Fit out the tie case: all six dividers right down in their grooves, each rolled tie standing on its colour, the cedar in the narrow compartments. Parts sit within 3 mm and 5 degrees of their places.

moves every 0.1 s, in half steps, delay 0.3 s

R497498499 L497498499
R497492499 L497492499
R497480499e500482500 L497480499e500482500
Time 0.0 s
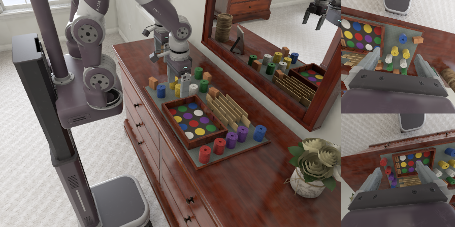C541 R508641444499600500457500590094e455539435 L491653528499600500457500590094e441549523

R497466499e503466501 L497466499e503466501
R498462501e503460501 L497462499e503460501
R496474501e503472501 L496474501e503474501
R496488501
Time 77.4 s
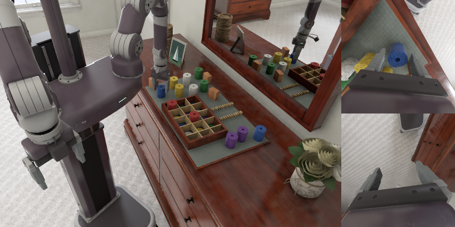C541 R435634344499600501565500576094e406532388 L490708535500600499410500543066e486581529

hold
hold
L499500498500500500492
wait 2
L499482498
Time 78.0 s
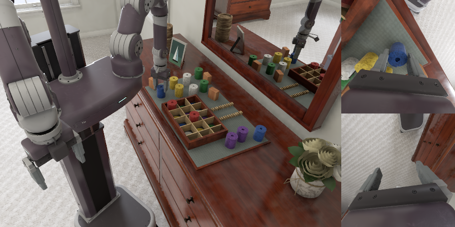C541 R435634344499600501565500576094e406532388 L490707535500600500410500543050e486581528

L501460497
L502426499501500502500
L508404494501500504500
L542416473501498504500
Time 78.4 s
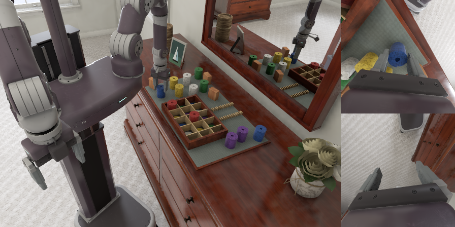C541 R435634344499600501565500576094e406533388 L490706535500600500410500543050e486580528

L582448450501494502500
L609478437503494501500
L618494431503494501500
L618502431501494497500
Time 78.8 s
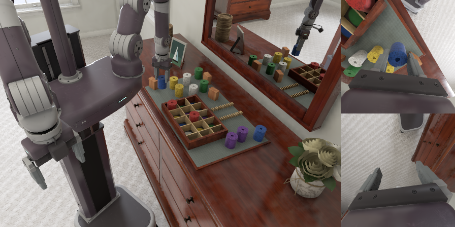C541 R434634344499600501565500576094e406532388 L493690534498600501409498542050e488564522

L614502433499494496500
L595510444497494495500
L571520456494494495500
L542530473
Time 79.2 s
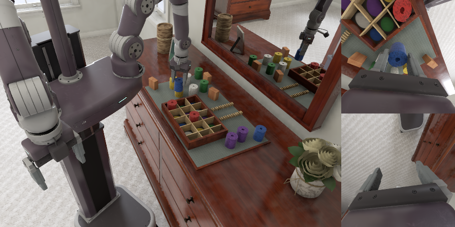C541 R435634344499600501565500576094e406532388 L516687521497600503408496538050e503563507

L520530486497500495500
L507520495
hold
hold
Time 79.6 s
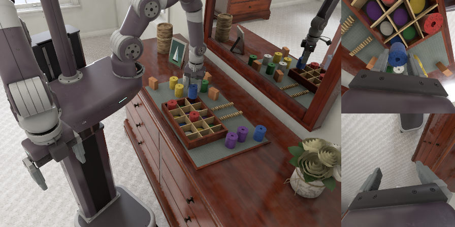C541 R435634344499600501565500576094e406532388 L532691512499600501406498535050e513568501

L496498498
hold
hold
hold
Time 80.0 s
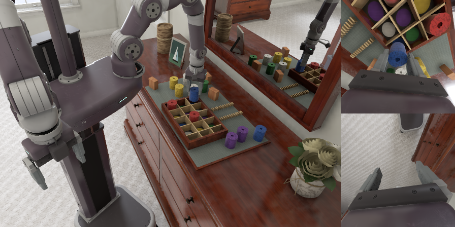C541 R435634344499600501565500576094e406532388 L533694512500600500406500535050e514570502

L497514499
L497530499
L497544499
L499550498
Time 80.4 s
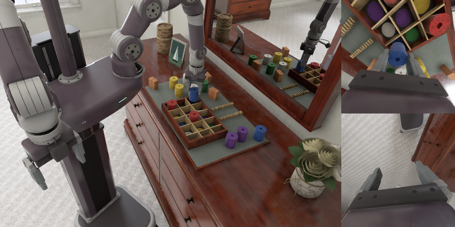C541 R435634344499600501565500576094e406532388 L533694512500600500406500535050e514570502

L499538498
L499520498
hold
L497500499500500500510
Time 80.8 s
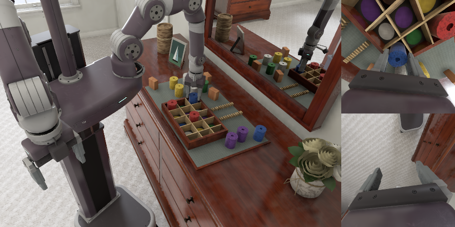C541 R435634344499600501565500576094e406532388 L533704512500600500406500535050e517578504

L497500499500500500505
hold
hold
hold
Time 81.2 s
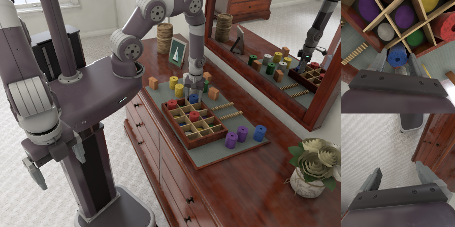C541 R435634344499600501565500576094e406532388 L533706512500600500406500535060e518580504

hold
hold
hold
L496496498
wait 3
